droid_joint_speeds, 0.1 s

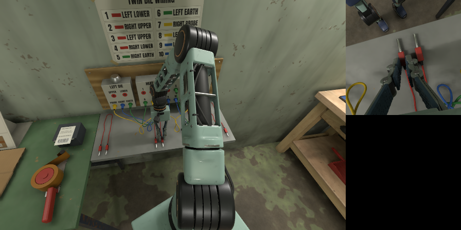R joints 31 54 22 99 -20 47 -159, 442 -96 26, -26 13 -96, 37 93 2, 12. Torso joints 414. Camera -12 96 749, 58 -34 -74, -50 -87 0

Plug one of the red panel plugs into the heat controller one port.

[0.04, -0.14, 0.04, 0.06, 0.07, 0.07, 0.04, 1.00, 0.001]
